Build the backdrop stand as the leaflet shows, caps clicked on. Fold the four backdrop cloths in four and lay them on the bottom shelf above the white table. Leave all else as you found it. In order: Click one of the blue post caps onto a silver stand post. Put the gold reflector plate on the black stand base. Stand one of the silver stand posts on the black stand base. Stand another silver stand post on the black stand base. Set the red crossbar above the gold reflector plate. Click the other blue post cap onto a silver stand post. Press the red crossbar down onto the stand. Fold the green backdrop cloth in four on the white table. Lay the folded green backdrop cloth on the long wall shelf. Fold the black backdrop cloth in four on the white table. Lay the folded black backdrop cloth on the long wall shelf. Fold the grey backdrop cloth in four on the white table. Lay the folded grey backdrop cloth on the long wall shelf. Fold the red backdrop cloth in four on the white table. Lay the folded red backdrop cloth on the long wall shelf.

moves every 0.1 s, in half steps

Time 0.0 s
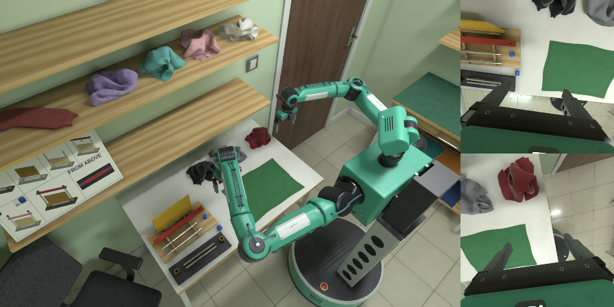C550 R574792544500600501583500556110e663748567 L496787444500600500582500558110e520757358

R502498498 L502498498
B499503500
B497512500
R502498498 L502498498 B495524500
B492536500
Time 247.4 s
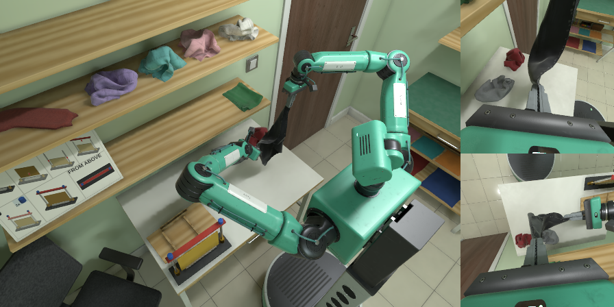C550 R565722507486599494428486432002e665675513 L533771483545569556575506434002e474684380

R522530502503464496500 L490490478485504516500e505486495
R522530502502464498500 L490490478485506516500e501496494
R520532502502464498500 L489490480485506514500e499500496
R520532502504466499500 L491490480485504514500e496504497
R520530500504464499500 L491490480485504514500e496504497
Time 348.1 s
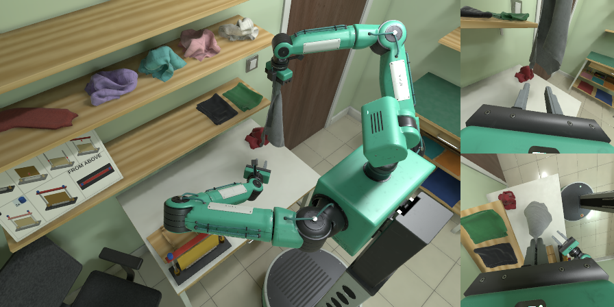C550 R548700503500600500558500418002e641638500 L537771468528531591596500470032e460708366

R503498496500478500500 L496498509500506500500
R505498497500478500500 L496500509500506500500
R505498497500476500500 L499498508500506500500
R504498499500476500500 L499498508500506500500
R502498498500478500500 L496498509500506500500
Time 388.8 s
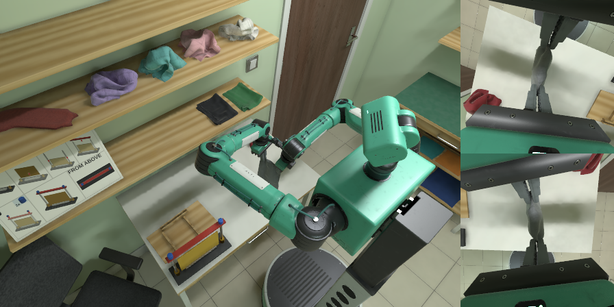C550 R556788470483596523562492578005e635742519 L541789482517598497438508422005e483701415

R475448493509466494500 L461448469509466494500
R475448493509466496500 L463448471509466494500
R475450493509466496500e469452504 L463450471509466494500
R477450494509466494500 L463450471509466494500
R474450495511466494500 L461450469509466494500
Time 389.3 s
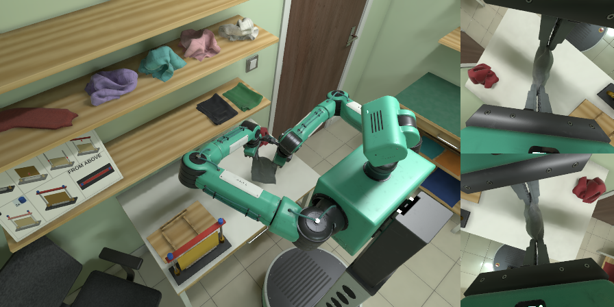C550 R550775468481595525535482592005e626730520 L530776475521597511466518408004e472693397

R475450493509466496500 L461450470509466494500
R470450495511466496500 L458450472511468494500e473474426
R467450494513468498500 L456450472513468496500e477476427
R456450494516470501500 L454450471516470501500e479476423
R450450497520472504500 L452450473520472504500
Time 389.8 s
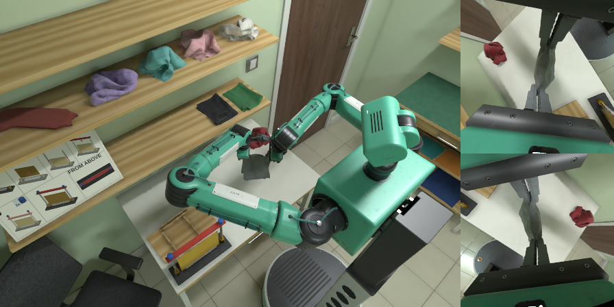C550 R540762467475592530507471595005e617719519 L518763468517594529494531405004e465686377

R444450496524472504500 L448450474522472504500
R442450496523472506500 L448448474522474504500
R442450496521472506500 L448448474522474504500
R443448498521472506500 L450448475522472504500
R444448496521472506500e469454482 L449450477521472506500
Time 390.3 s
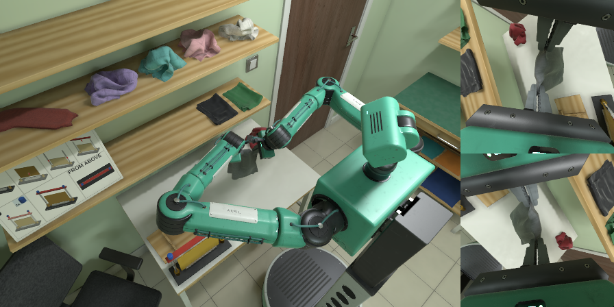C550 R524749466462583540485452586004e606707514 L504750461504586550515549414004e462684354

R444448496521472506500e473454483 L448450474521472506500
R444450496523472506500e477454484 L448448474521472506500
R444450494523472506500 L448448472522474504500
R442448494521472506500 L448448474522474504500
R442446496521472506500 L448448474522472504500e507508440
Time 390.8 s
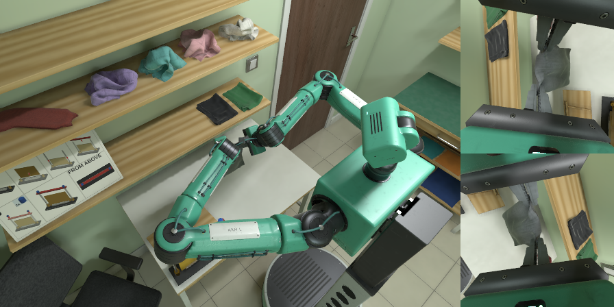C550 R508736465448573544467435569004e599695509 L489737454486575565532565431004e462686335

R445448498521472506500 L449446477521472506500e507506448
R447446501521474508500 L450444483523474506500e508510457
R453442514523482510500 L456440498525480511500e505508472
R458436527526488515500 L461438515524488514500e502502490
R463432538527492519500 L466432532525494519500e499498506
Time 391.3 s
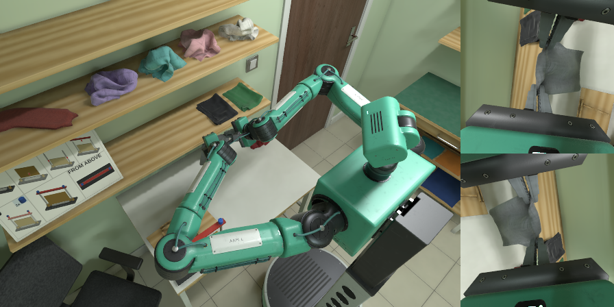C550 R494721468434558548463419547004e597686506 L476722453468558575536581453004e464687325

R467430545525494521500 L470428541527496519500e499494518
R469430547525496521500 L472428544527496519500
R467430547525496519500 L472428544525494519500
R465440547525496519500 L469438545523496518500
R462450550521496516500 L464450550521496516500
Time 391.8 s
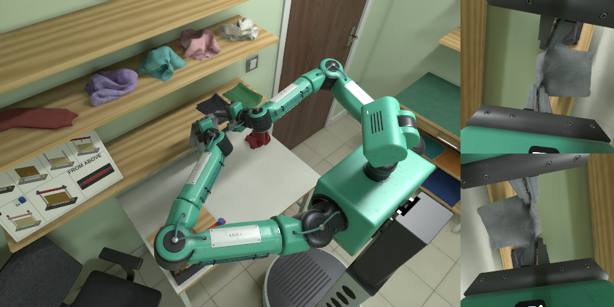C550 R484704480424534556477406526004e600680506 L467705465457534584523594474004e463686330

R459472560514498513500e500502500 L457472557516498511500
R453488567509500508500e496508499 L454488565511500508500
R451500566507500505500e490518498 L451498566507500507500
R451502566507500505500e485522495 L451500566507500507500
R454502563507500505500e483524495 L454500563507500505500e498500557
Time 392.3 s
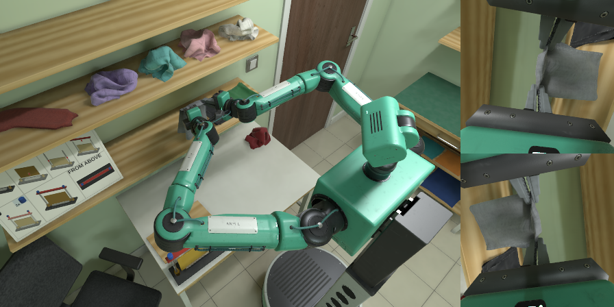C550 R471702498422525558482403518004e598682506 L453703482454524586517597482004e461687343

R455500559505500505500e479522490 L456500561506500503500
R457500555e480518488 L459498558
R461502556e480520488 L462500554
R462502554e478520486 L462498552
R462500552e473518481 L462498552
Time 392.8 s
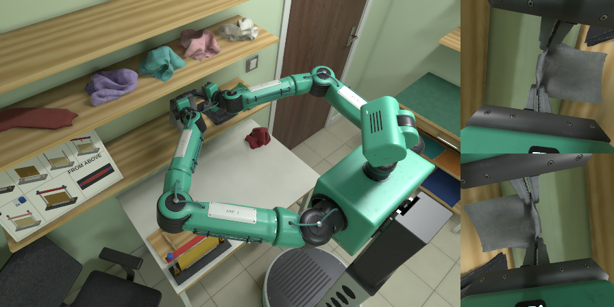C550 R459703513422523558484403516004e593686503 L441704497454522586516597484004e461686356

R462500552e472514477 L462496552502500502500
R462500550 L462496552
R462500552 L462496552
R462500552 L462498550
R462498552 L464496552
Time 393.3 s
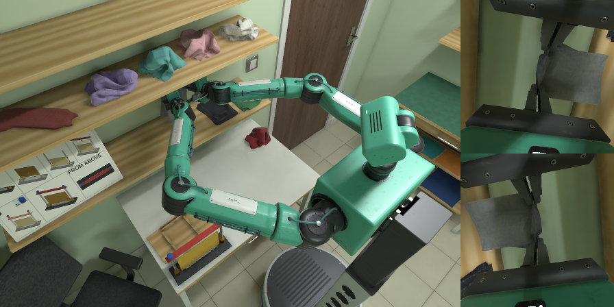C550 R448704527422523558484403516004e585690496 L430705511454522586516597484004e463686370

R464500550 L464496550
R472498540 L472496542
R482498529500500502500 L481496527
R494498513 L494494513
L502496502
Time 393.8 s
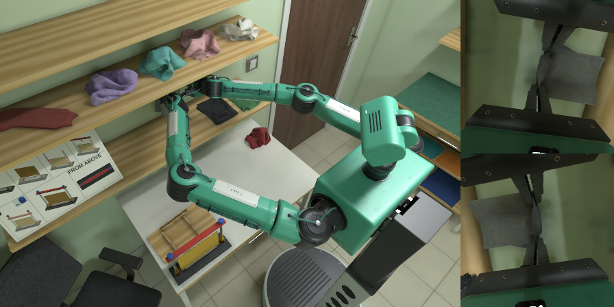C550 R441704536422523558484403517004e576694486 L423705520454522586516597484004e466685381

L504496499
hold
hold
hold
R509498497
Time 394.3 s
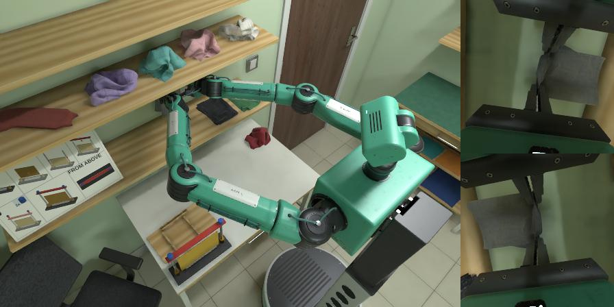C550 R441704535422523558484403517004e576694486 L423705520454522586516597484004e466685381

R513496498 L508498501
R513496498
hold
hold
hold
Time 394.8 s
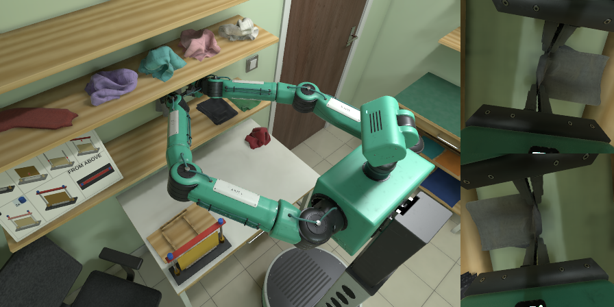C550 R442704536422523558484403517004e577694487 L424705520454522586516597484004e466685381

hold
hold
L504498499
hold
hold
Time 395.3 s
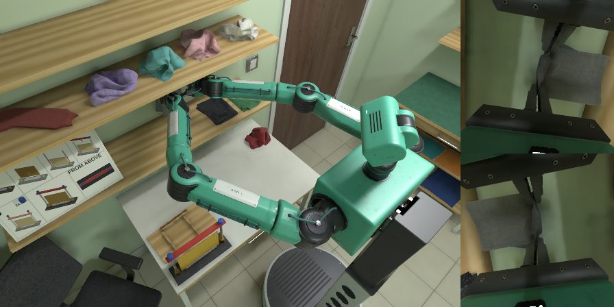C550 R442704535422523558484403517004e577694487 L424705520454522586516597484004e466685381

hold
hold
hold
hold
hold
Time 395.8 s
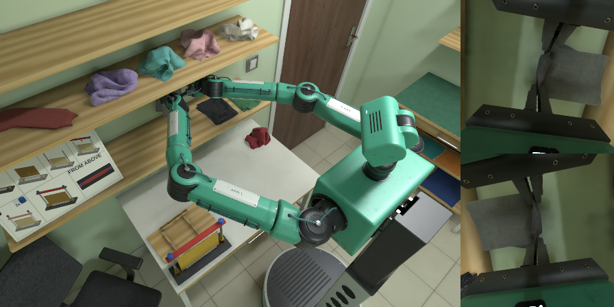C550 R442704535422523558484403517004e577694487 L424705520454522586516597484004e466685381

hold
hold
hold
hold
hold
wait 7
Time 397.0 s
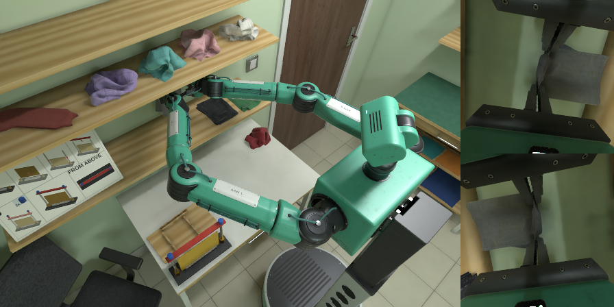C550 R442704535422523558484403517004e577694487 L424705520454522586516597484004e466685381

R511502494 L509502494
R517506487498500500500 L512506488
R522514482496500497500 L518514481496500497500
R523520476495498495500 L522520478494500497500
R525528474495498495500e513500517 L523526476495500495500
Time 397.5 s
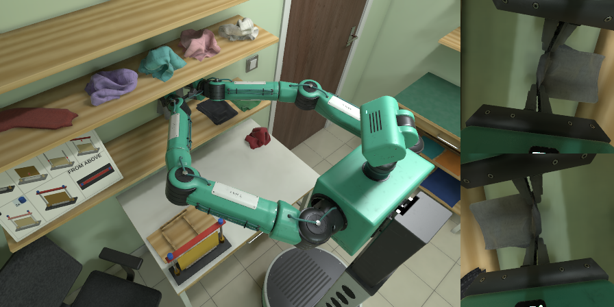C550 R444707532422525557482403519004e581694492 L426708517454524586517597482004e465686378

R525532472493500495500 L523534474493500495500
R528534469491500492500 L528534469491500494500
R533534461489500492500 L531534461489500492500e496490477
R538532458489500492500 L536534458489500492500e496488475
R538534456489500492500 L536534456489500492500
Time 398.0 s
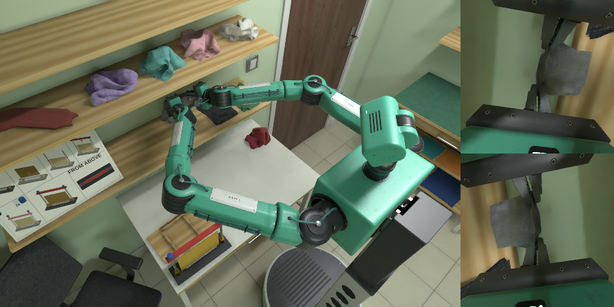C550 R451716523424534555476406526004e587693498 L433717508456533583523594474004e463685370

R538538458488500490500 L536540458488500490500
R536544458488500490500 L534546457488500490500
R536544460488500490500 L534546459488500490500
R536544460488500490500 L533546461488500490500
R530534467489500492500 L528534469489500492500
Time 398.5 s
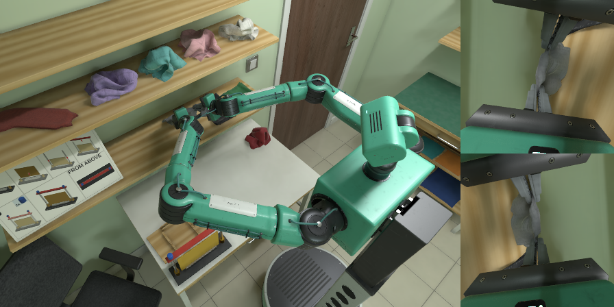C550 R459726514427546551469412535004e591695503 L441728498459545580531589466004e462685362

R523526476493500495500 L523526476491500494500
R513514486 L515512486
hold
R504498499498500500500
hold
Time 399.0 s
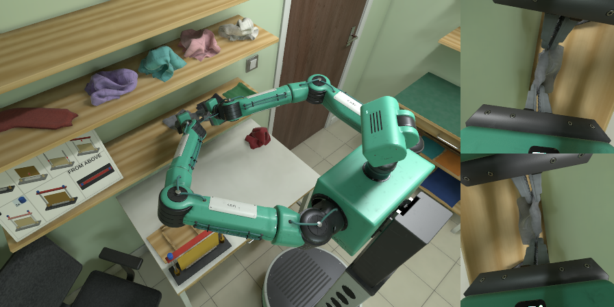C550 R462732509429550549466414539004e592697504 L444732494461550577534586461004e462685361

hold
hold
hold
R502496500e495498495
R500496500e491494492 L504496499
Re495502495
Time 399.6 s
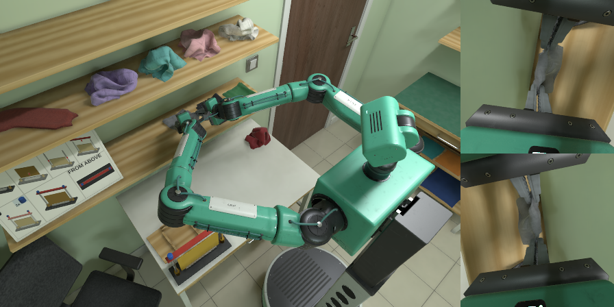C550 R462731510429551549466415539004e592696504 L444732494461550577534586461004e462685361

hold
hold
R504498501
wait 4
R509504494498500500500 L507504495498500500500
R514510488496500497500 L512510488496500497500
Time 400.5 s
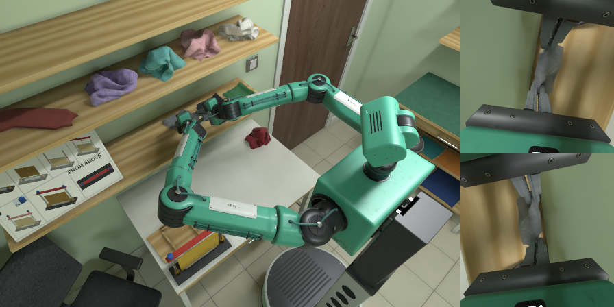C550 R462731509429551549466415539004e592696504 L444732494461550577534586461004e462685360

R520518481495500495500 L518518481495500495500
R523524476493500495500 L523524476493500495500
R523528474493500495500 L523528474493500495500e501496496
R523526476493500495500 L523528474491500494500e500498498
R522526478493500495500 L520526477493500495500e499504496
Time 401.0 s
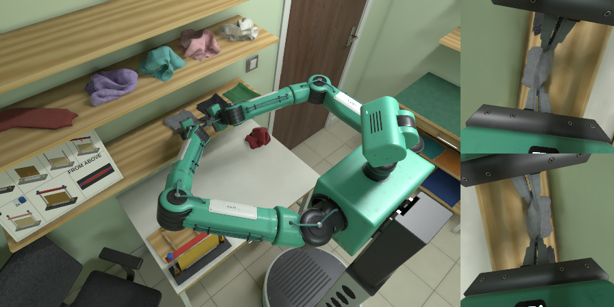C550 R467738504431557545462419544004e594698505 L449739488464557574538581456004e461685358

R520524479493500495500 L518526479493500495500e498506498
R516524481493500495500 L515524482493500495500e500504502
R515520484495500495500 L515522484495500495500e500504502
R512516488497500495500 L512518488496500497500
R509510494496500497500 L510512492496500497500
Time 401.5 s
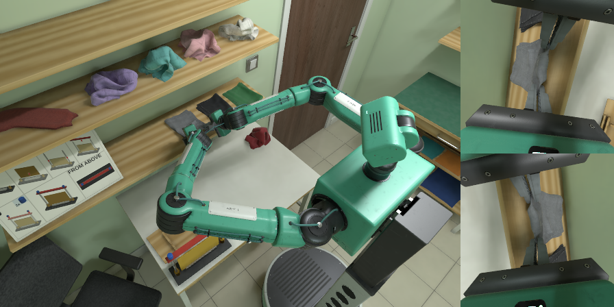C550 R470744500434562543459423548004e594700506 L452745484466562571541578452004e461686356

R507506495 L507504495
hold
hold
hold
R502496498500500500512 L502498498500500502511
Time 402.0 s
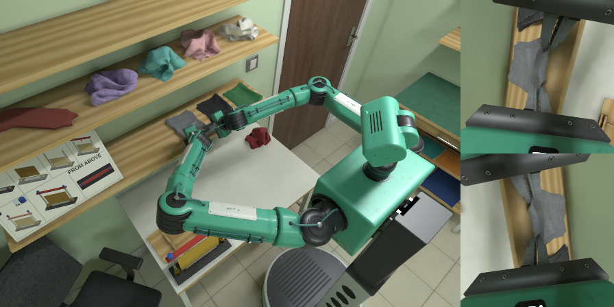C550 R471746499434563542458424549004e595701506 L453746483467563570542577451006e461686356

hold
hold
R504500499
R507498497 L507496497
R510498492 L510496492
R515496484e500496500 L515496486
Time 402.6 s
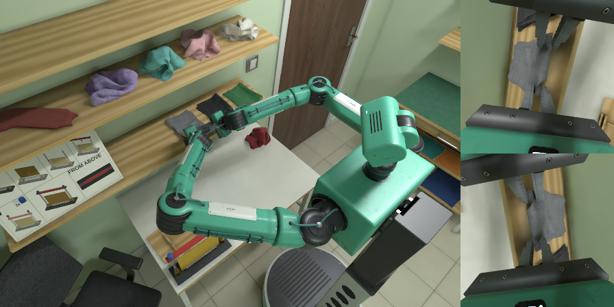C550 R471745498434563542458424549016e595701506 L453746483467563570541577451015e461686355

R520496477e506494503 L520494479
R525494474e504494503 L525492474
R527492474e504494503 L525492472
R527490472500500500503 L524492470500500498503
R532488471498500500503 L525490466498500498500
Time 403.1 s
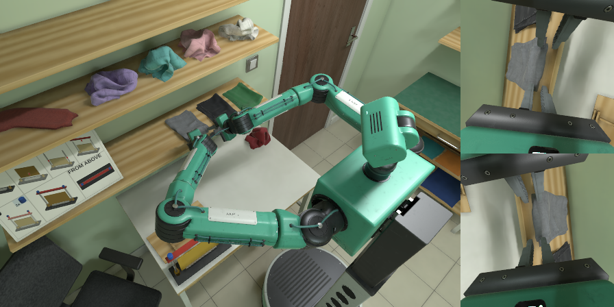C550 R477744492434563542458424549016e597698507 L459745476467563570541577451018e461686349

R538484468498500498507 L524486458496500497505
R545480465496500497500 L527480452496500497500
R549476464494500497505 L526478446494500497504
R552476463495500495500 L526476444494500497500e506488454
R547478468495500495500 L525478450495500495503
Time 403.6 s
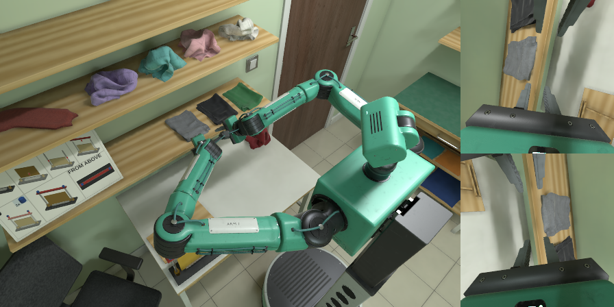C550 R486740484436565540457426552028e601695510 L464741465468566568543574449027e462685337

R537482476 L521482461
R525488484 L513490476
L506496489498500500500
R504498499498500500503
L504498501
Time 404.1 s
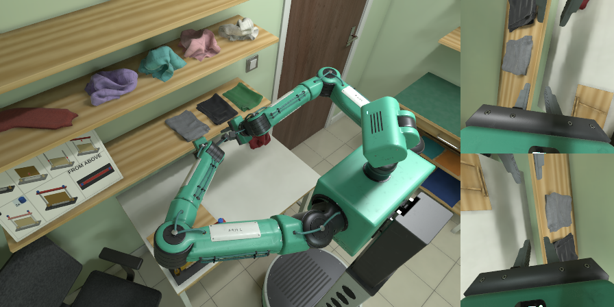C550 R493737479437567539455428553028e603693511 L467738457469568567545572447030e463685332

hold
hold
hold
hold
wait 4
R521506508498506500500 L509502497501500494500
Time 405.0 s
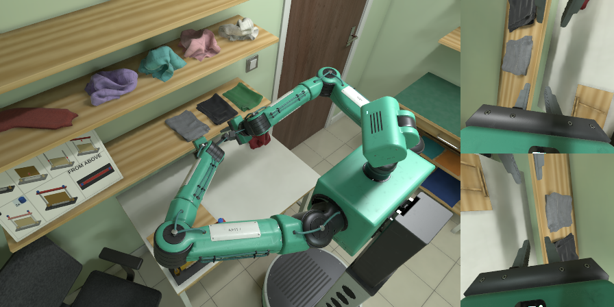C550 R492737479437568538455428553031e603693512 L467738458470568567545572447030e463685332

R540516515492514501503e522506514 L515508495503502486500
R562530526487522504500 L524514492504504476500
R577536532483528505505 L530516491507504471500
R587542536481532505500 L532518492508504467500
R587542536481532503507 L534518492508504467503
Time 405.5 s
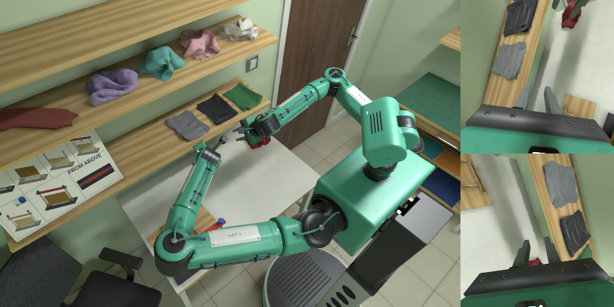C550 R508745486443571542470435569031e614699518 L472742456486569571558564449030e463689327

R587542536481532503500e560536527 L534518494508504467500
R585542536481532503500e562532526 L535520496508506467500
R583544535481532505500e565534522 L536522501506506469500
R578550539481532505504e564540518 L540524503505504470500
R569554545481532503500e564542516 L541524509507504473500
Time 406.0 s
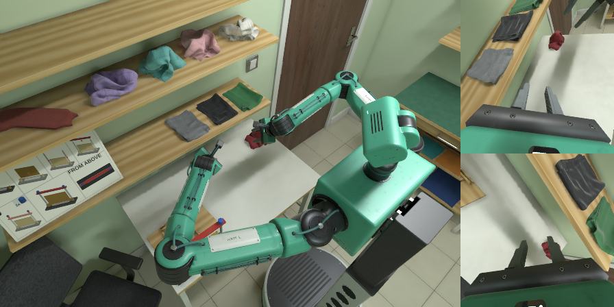C550 R529757496453576544494448585042e631708525 L481748456509566575572548450033e463693325

R562564552481532503500e561544511 L545526510507504473500
R553568552481532505500 L545526512505504472500
R551570554481532505505 L545526512505504472500
R551570554481530503500 L545526512507504473500e493520525
R553570554481530503500 L547526511507504471500
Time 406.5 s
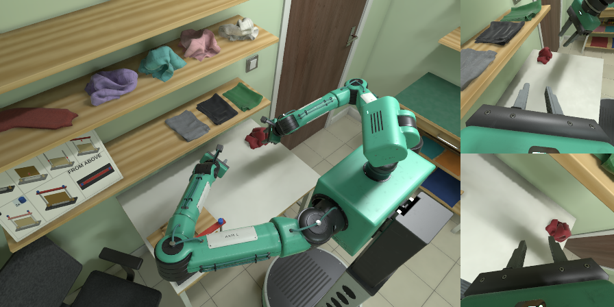C550 R542773509462582542519462591047e647720527 L491755459525558578580533449033e462698328

R553570552481532505500 L547526513505504470500
R552570552483532505504 L545528512505504472500
R552570552483532505500e548528494 L545526512507504473500
R551568554481530503500 L545526510507504473500
R541564554483528503500 L545524510505506472500
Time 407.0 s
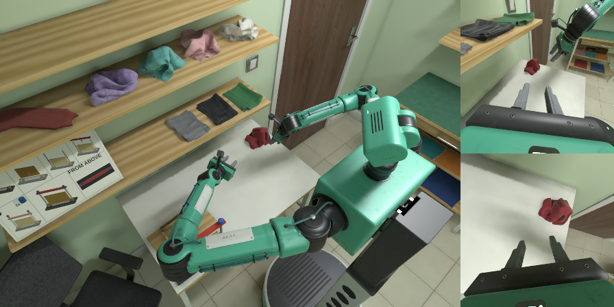C550 R556794525471588537548480586051e661728526 L503763462543543579584513447033e461712332

R531562554485526503500 L545524510505506472500
R516558558487520504500 L537518509506504477500
R505556560489518502500 L525512507505502483500
R501552559491516503500 L514506503
R501554559491516503500e480518496 L506502499501500496500
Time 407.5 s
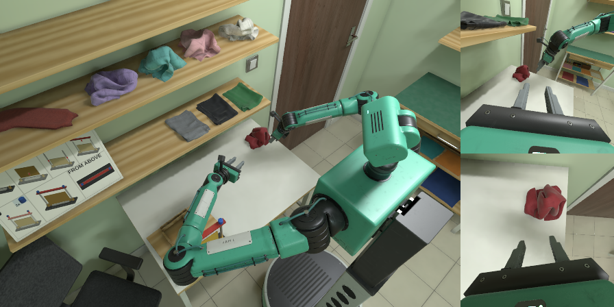C550 R560810540475592532564491577051e663735524 L510767464552531579583500445033e463727333

R501552561491516503500
R501552561491516503500
R501552559491516503500
R502550557491514503500 L502498498
R500540547493512503500
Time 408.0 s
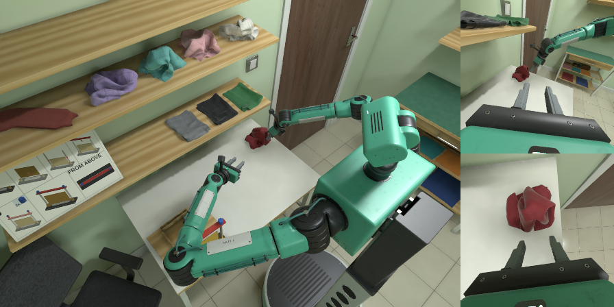C550 R560824556478594527574498567051e657740522 L510767464552531579584500445033e463727333

R502528535496510501500
R501514516
R501504504
hold
hold
hold
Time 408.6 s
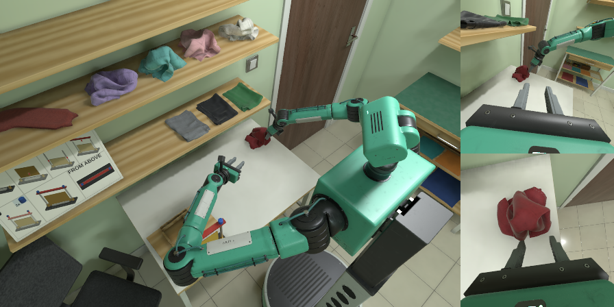C550 R560829561479594526577500564051e654743521 L510767464552531579584500445033e463727333

hold
R500498498 L500498498
hold
R500498498
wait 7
R493498495502502502497
R481500491504504503490
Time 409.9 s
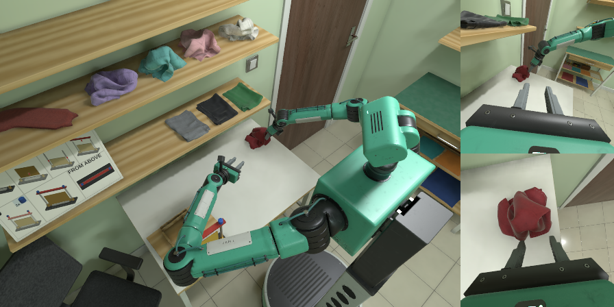C550 R559829561478594527577500564048e654743521 L510767464552531579584500445033e463727333

R470500486505508505500e470504497
R464502485505510505496
R467506490505510505500
R473514493506508503500
R482522501
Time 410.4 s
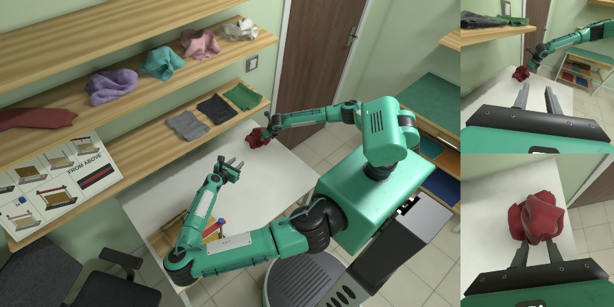C550 R551830558477592532581500558037e647745519 L510767464552531579584500445033e463727333

R487528504
R492532511
R492530511
R494526509
R497518506
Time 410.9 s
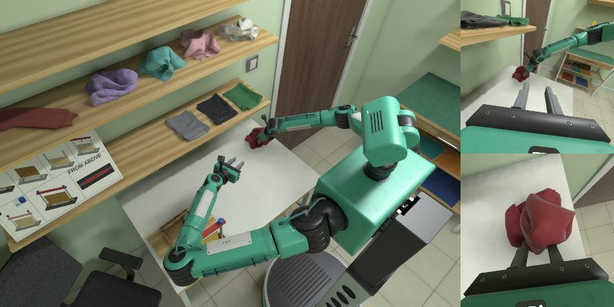C550 R547839561477592533582500557037e641750516 L510767464552531579584500445033e463727333

R499508504
hold
hold
R502498498500500500490
R502498498500500500490
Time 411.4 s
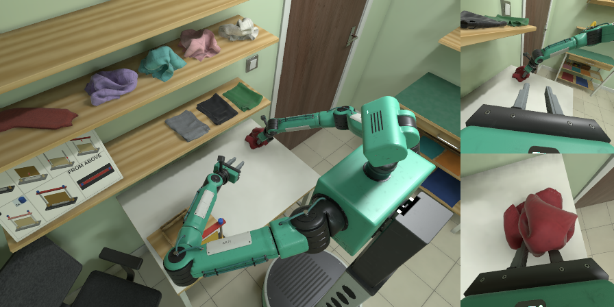C550 R547840561477592533582500557037e640750516 L510767464552531579584500445033e463727333

R502498498500500500490
R502498498500500502490
R502498498500500502490
R502498498500500500491
R502496498500500500493
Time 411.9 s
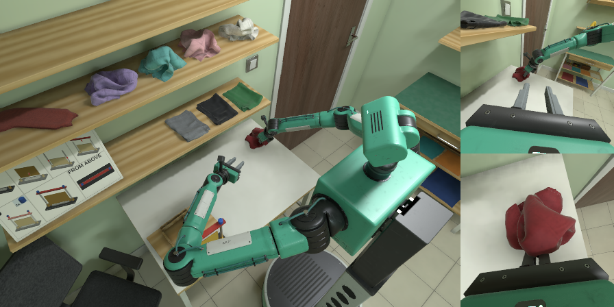C550 R547840561477592533582500557007e640751516 L510767464552531579584500445033e463727333

hold
R502498500500500500495
hold
hold
hold
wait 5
